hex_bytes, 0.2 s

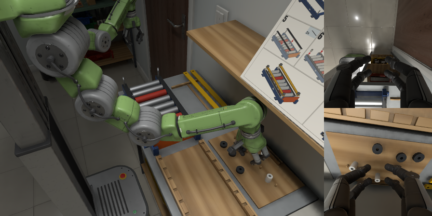R 290 720 511, 25 96 10, -51 4 86, 31, tips 18 -23 147, 18 23 147, -18 23 147, -18 -23 146. L -192 648 1275, 0 100 0, 93 0 38, 31, tips 18 23 147, 18 -23 147, -18 -23 147, -18 23 147. Base. Camera 799, -3 68 73, 100 5 0

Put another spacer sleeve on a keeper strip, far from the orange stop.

77D5F98917EB84A8E8C0F800800800800800800800800800800800800800800800800800800C1B800800800800800800800800800800800800800800800
